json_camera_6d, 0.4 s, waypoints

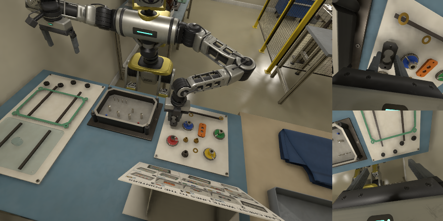R -448 -279 725, -15 61 78, -96 -27 2, 110. L 39 39 820, -11 63 77, 99 12 4, 36. Base. Camera 692, 11 -62 -77
{"right": {"position": [-0.448, -0.279, 0.725], "rotation": [-0.220, 0.745, -0.629, -0.964, -0.265, 0.022], "gripper": 0.110}, "left": {"position": [0.039, 0.039, 0.820], "rotation": [0.062, -0.770, 0.635, 0.992, 0.116, 0.044], "gripper": 0.036}, "base": [0.000, 0.000, 0.000]}

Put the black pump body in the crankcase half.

{"right": {"position": [-0.448, -0.279, 0.725], "rotation": [-0.220, 0.745, -0.629, -0.964, -0.265, 0.022], "gripper": 0.110}, "left": {"position": [-0.014, -0.020, 0.778], "rotation": [0.423, -0.676, 0.603, 0.900, 0.393, -0.191], "gripper": 0.028}, "base": [0.000, 0.000, 0.000]}
